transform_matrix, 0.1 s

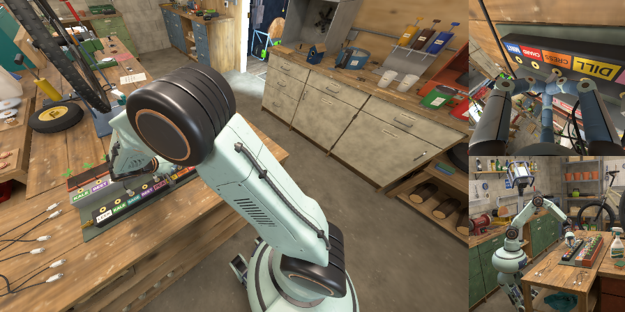R 501 124 960, 33 -54 -77, 59 76 -28, 0, tips 0 -9 133, 4 3 131, -9 6 133. Base. Camera 34 165 1510, 50 -37 -78, -60 -80 0
matrix: -0.734 0.591 0.334 0.501 0.362 0.757 -0.544 0.124 -0.574 -0.278 -0.770 0.960; gripper: 0.000; thumb: 0.000 -0.009 0.133; index: 0.004 0.003 0.131; middle: -0.009 0.006 0.133
base: 0.000 0.000 0.000

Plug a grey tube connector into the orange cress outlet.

matrix: -0.735 0.591 0.332 0.501 0.362 0.757 -0.544 0.124 -0.573 -0.279 -0.771 0.959; thumb: 0.000 0.003 0.124; index: -0.008 -0.005 0.121; middle: 0.007 -0.004 0.119
